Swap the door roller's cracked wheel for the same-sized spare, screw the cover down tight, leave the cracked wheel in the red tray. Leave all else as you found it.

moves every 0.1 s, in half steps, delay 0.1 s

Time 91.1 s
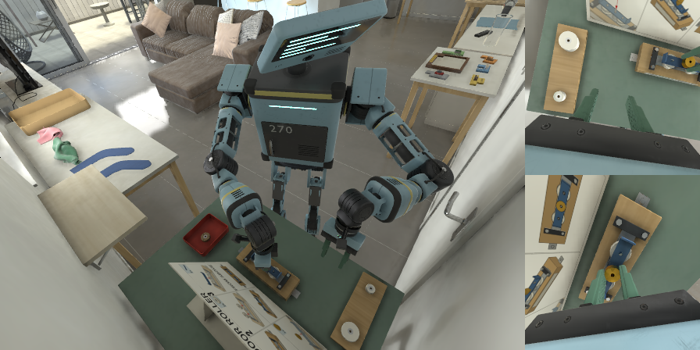C546 R485706342500600501515499599025e451649410 L539689335476593472424500565050e621652382

R500498500498586500500
R500498500498542500500
hold
hold
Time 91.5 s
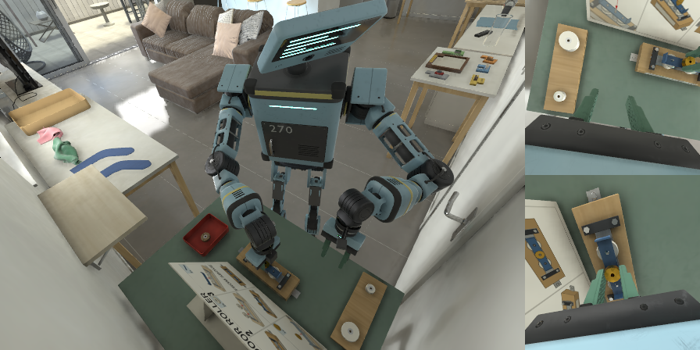C546 R485706342500600501569499573025e452651410 L539689335476593472424500565050e621652382

R500498500498500500511
hold
hold
R500502500
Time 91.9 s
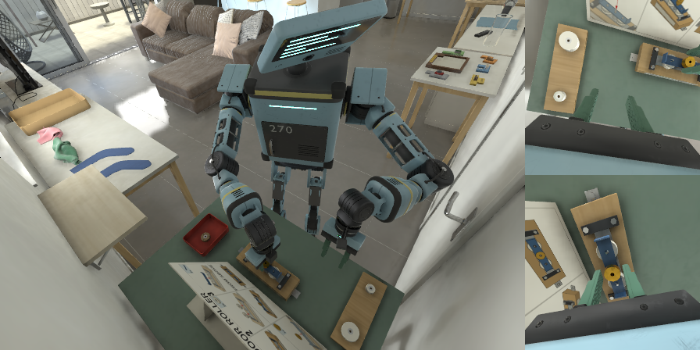C546 R485705342500600500569500572036e452651411 L539688335476593472424500565050e621652382

R500500500500492500500
R500500500502456500500
R500500500502418502500
R500500500500402502500
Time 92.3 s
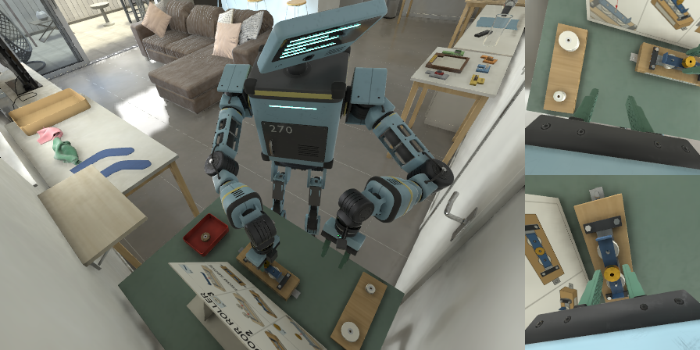C546 R485705342500600500558500581036e451651410 L539689335476593472424500565050e621652382

R500500500500400500500e494498499
R500500500502398500500
R500500500502396500500
R498498498502398500500
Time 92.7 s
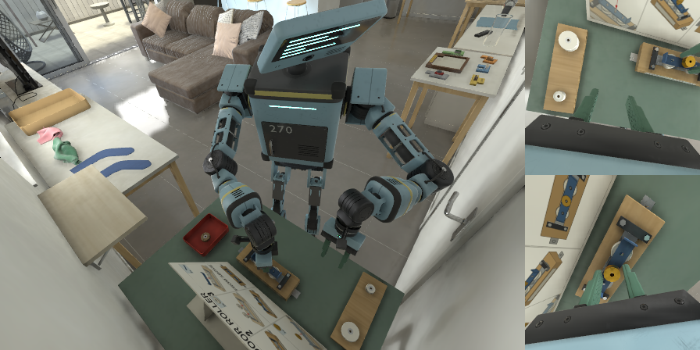C546 R485706342500600500487500599036e450649410 L539689335476593472424500565050e621652382

R500500500502400500500
R502500500500398500500
R500500500500398500500
R500500500500398500500
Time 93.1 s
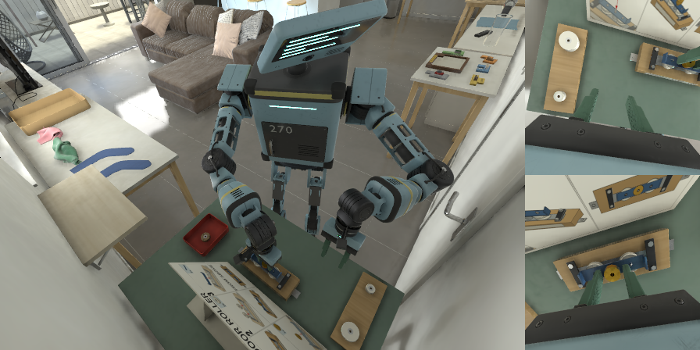C546 R485706342500600500421500562036e450647409 L539689335476593472424500565050e621652382

R500500500502398500500
R500500500502398502500
R500500500500398502500
R500500500500398500500
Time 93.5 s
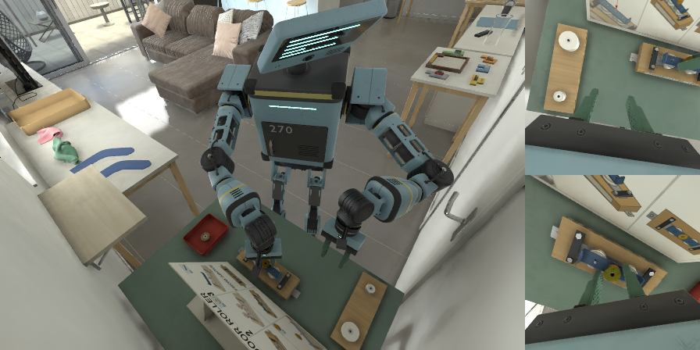C546 R485706342500600500401500489036e449645409 L539689335476593472424500565050e621652382

R498500500502398500500
R498500500502398500500
R500500500502398500500
R500500500502398500500
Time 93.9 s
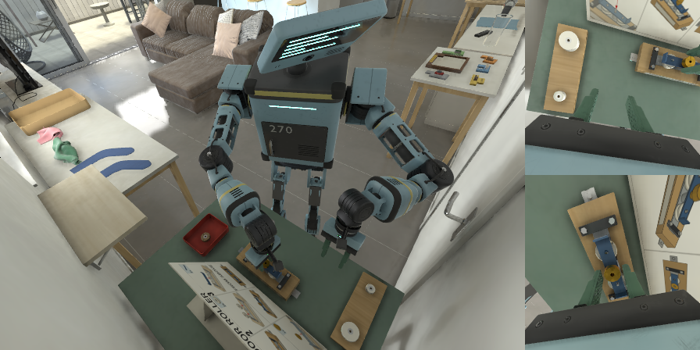C546 R485706342500600500436500423036e448643409 L539689335476593472424500565050e621652382

R500500500502398500500
R502500500502398500500
R500500500500398500500
R500500500500396500500
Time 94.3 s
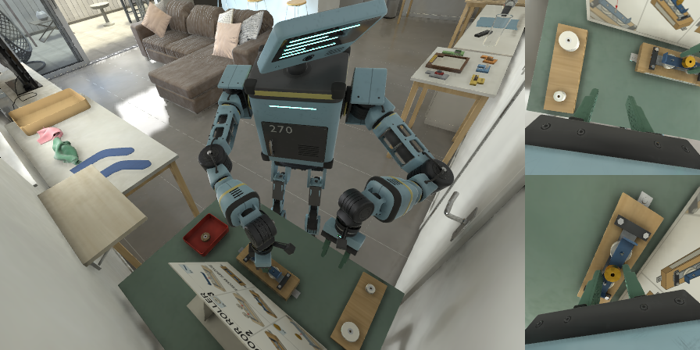C546 R486706342500600500508500400036e448641408 L539689335476593472424500565050e621652382

R500500500502398502500
R500500500502398502500
R500500500502406500500
R500500500502442500500
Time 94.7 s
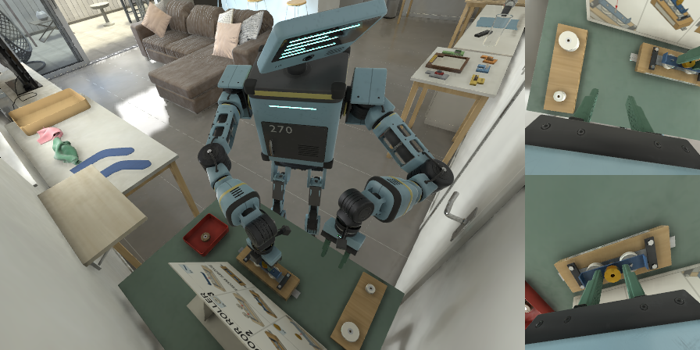C546 R486706342500600500576500435036e448640408 L539689335476593472424500565050e621652382

R500500500500480500500
hold
R500500500500500500464
hold
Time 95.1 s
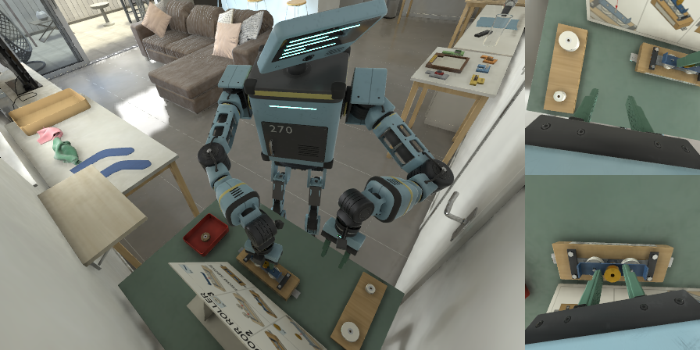C546 R486706342500600500590500457036e448640408 L539689335476593472424500565050e621652382

hold
hold
R500500500500508500500
R500500500500546500500e502510500
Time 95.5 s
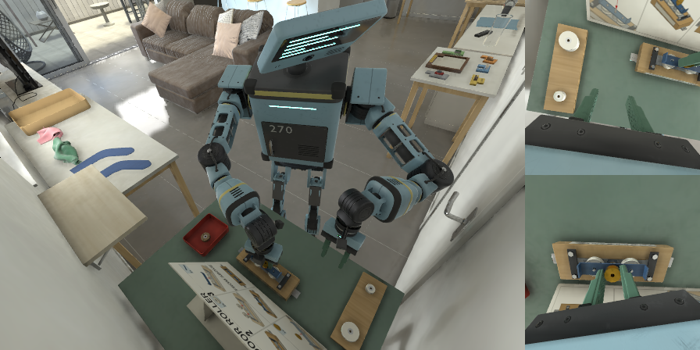C546 R486706342500600500590500457026e448640408 L539689335476593472424500565050e621652382

R500500500500588500500
R500500500498608500500
R500500500498612500500
R500500500498610498500
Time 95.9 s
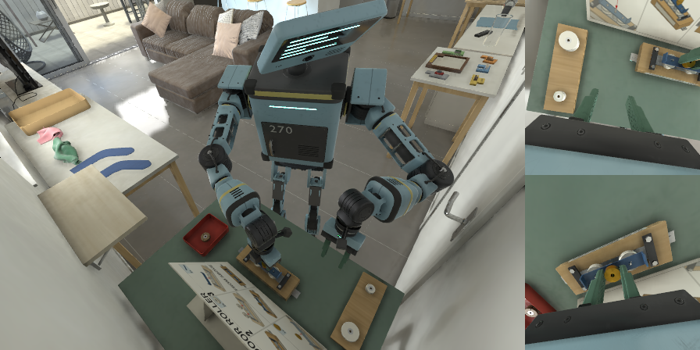C546 R486706342500600500554501416026e448641408 L539689335476593472424500565050e621652382

R500500500496610497500
R500500500496610499500
R500500500498610500500
R500500500498612500500
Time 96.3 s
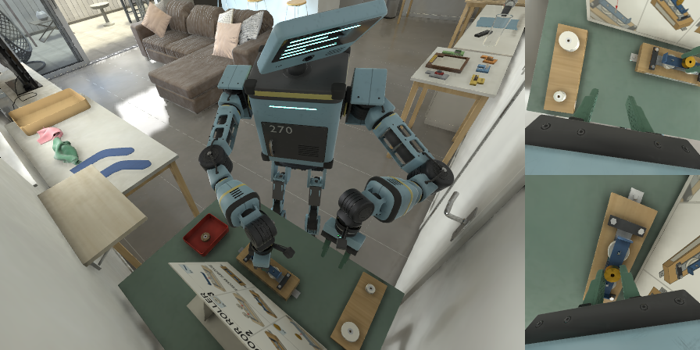C546 R486706342500600501475501403026e449642408 L539689334476593472424500565050e621652382

R500500500496612499500
R500500500496610501500
R500500502498610502500
R500500502498612500500
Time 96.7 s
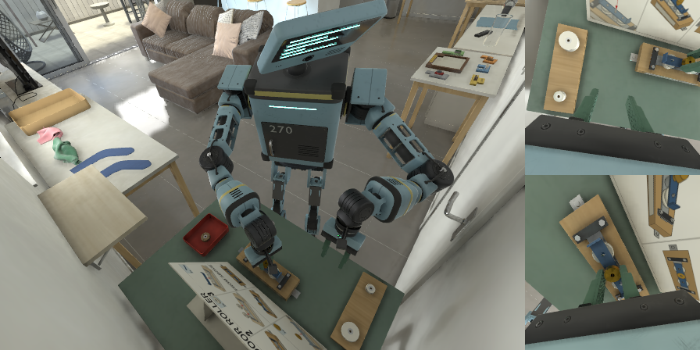C546 R486706342501600500411501454026e449644409 L539689335476593472424500565050e621652382

R500500502498610500500e504516503
R500500502498610500500
R500500502500610500500
R500498502500612500500
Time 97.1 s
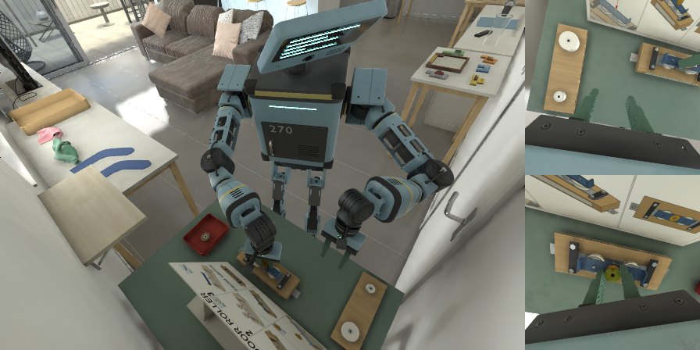C546 R485706342500600500406500535026e449647409 L539689334476593472424500565050e621652382

R502498500498610500500
R502498500498610500500
R502498500498610498500
R502498500498610498500
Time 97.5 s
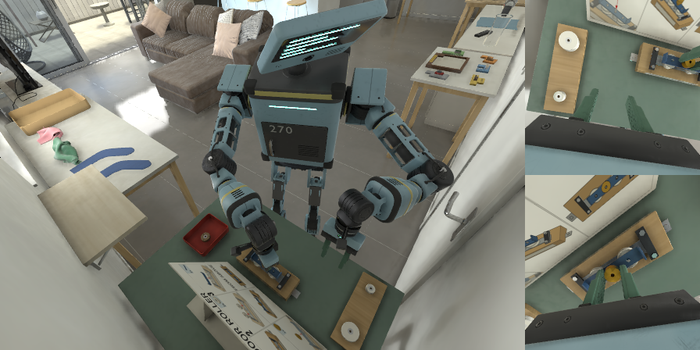C546 R485706342499600500464499593026e450648410 L539689335476593472424500565050e621652382

R502498500496610499500
R502498500496610499500
R502498500496602499500
R502498500498564500500
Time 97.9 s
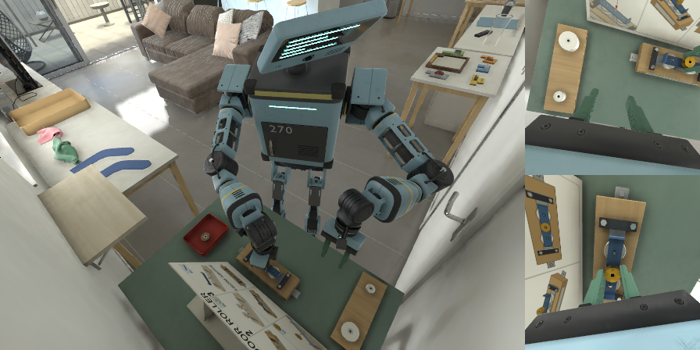C546 R485706342500600501545500589026e451650410 L539689334476593472424500565050e621652382

hold
R500498500498504500500
hold
hold
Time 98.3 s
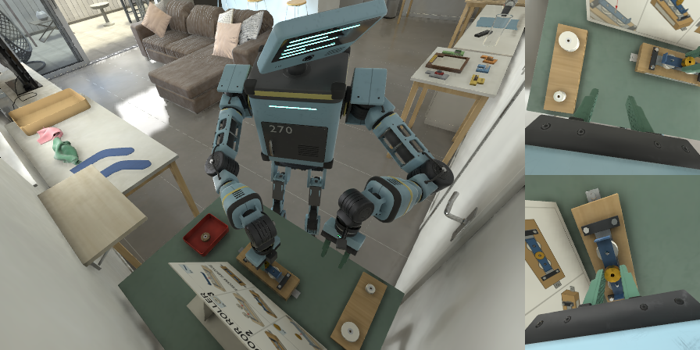C546 R485706342500600500568500573026e452651410 L539689334476593472424500565050e621652382

R500498500500500500510
hold
R500500500
hold
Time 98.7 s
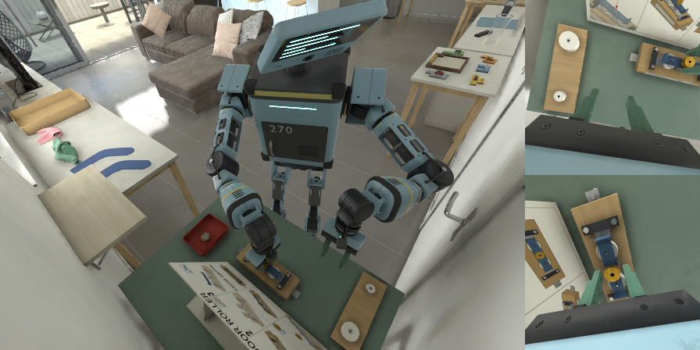C546 R485706342500600501569500573036e452651410 L539688335476593472424500565050e621652382

R500500500500492500500
R500500500500456500500
R500500500500416500500
R500500500500398500500
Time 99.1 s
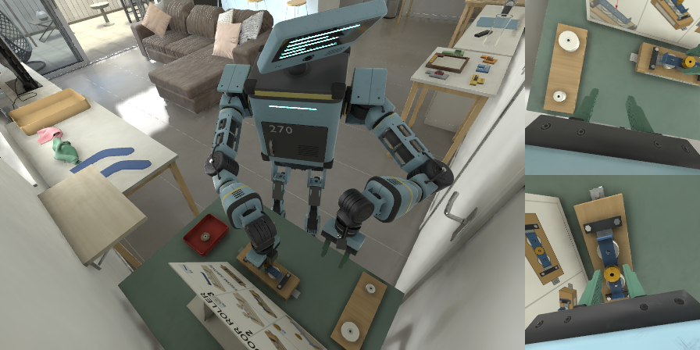C546 R485706342500600500558500582036e451651410 L539689335476593472424500565050e621652382

R500500500502394500500
R498502500502394502500
R500500498500394500500
R500500500500394500500
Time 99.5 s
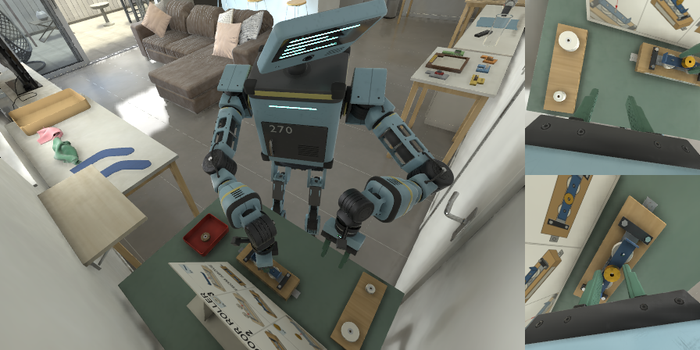C546 R485706342500600500483500598036e450648410 L539689335476593472424500565050e621652382

R500500500502394500500e498498500
R500500500502396500500
R500500500502396502500
R500498500500394502500
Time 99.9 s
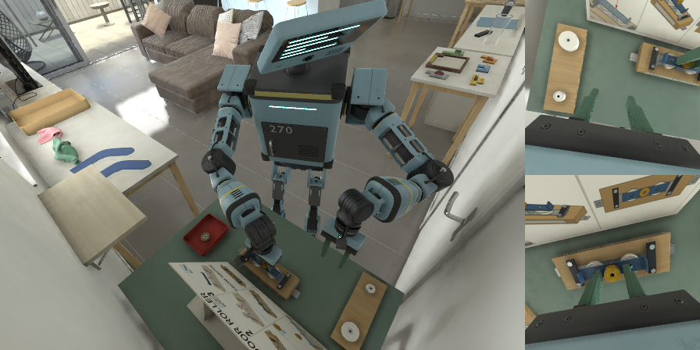C546 R485706342500600501417500556036e449647409 L539689335476593472424500565050e621652382

R500500500502394500500
R500502500502394500500
R500500500502394500500
R500500500502394500500
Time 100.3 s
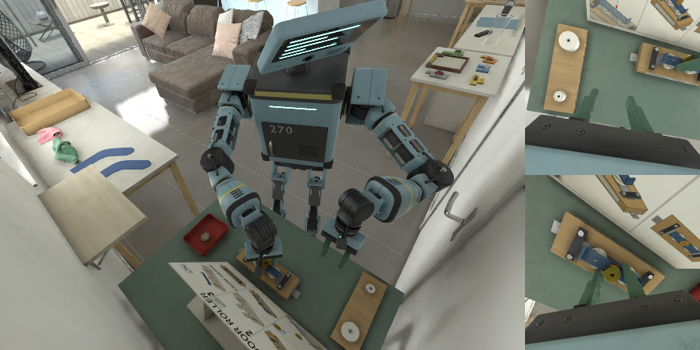C546 R486706342500600500402500480036e449645409 L539689335476593472424500565050e621652382

R500500500502396500500
R500500500500394500500
R500500500500394500500
R498500500502394500500
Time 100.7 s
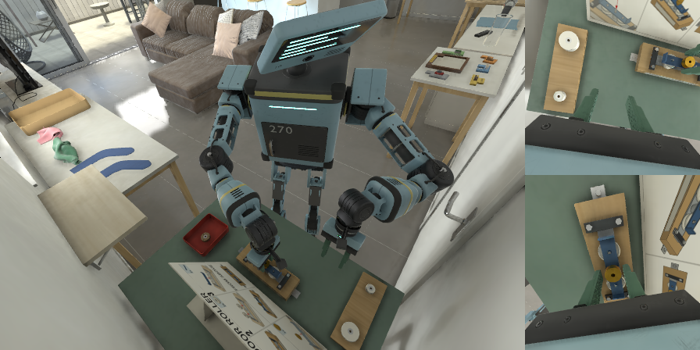C546 R486706342500600500446500416036e448643408 L539689335476593472424500565050e621652382

R500500500502396500500
R500500500502396500500
R500500500502394500500
R500500500502394500500
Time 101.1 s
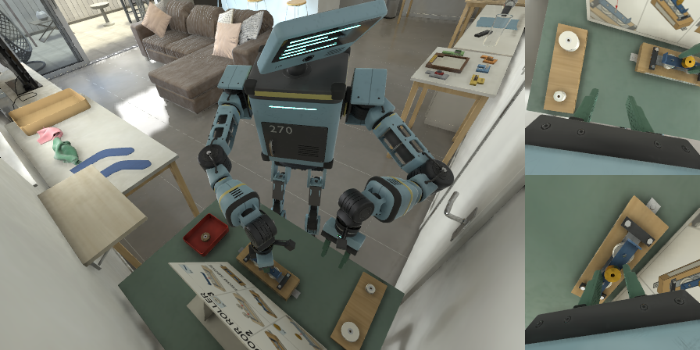C546 R485706342500600500523500403036e448642408 L539689335476593472424500565050e621652382

R500500500502402500500
R500500500500438500500
hold
R500500500
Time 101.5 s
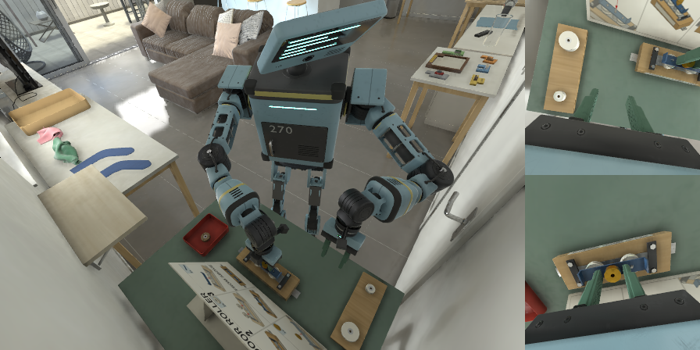C546 R486706342501600500578500437036e448640408 L539689335476593472424500565050e621652382

R500500500500500500463
hold
hold
hold
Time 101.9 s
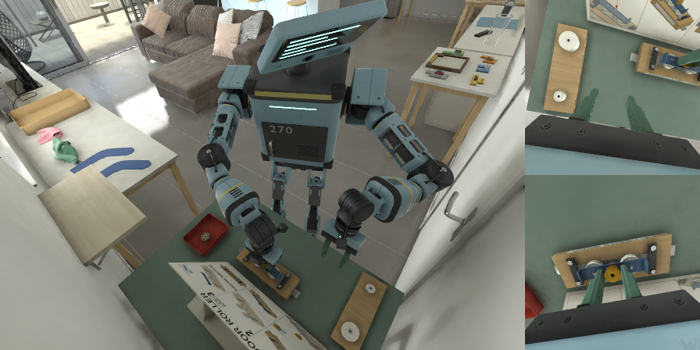C546 R486706342501600500579499439027e447640408 L539689335476593472424500565050e621652382

R500500500502508500500
R500500500500546500500
R500500500500588500500
R500500500498606500500
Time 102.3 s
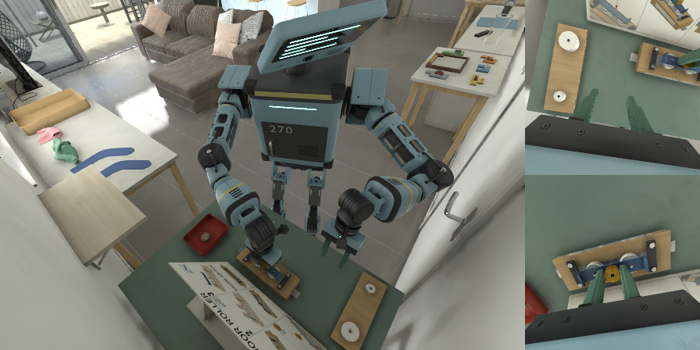C546 R486706342500600500569500428027e448640408 L539689335476593472424500565050e621652382

R500500500498610500500e502512502
R500500500498610500500
R500500500498610500500
R500500500496610499500
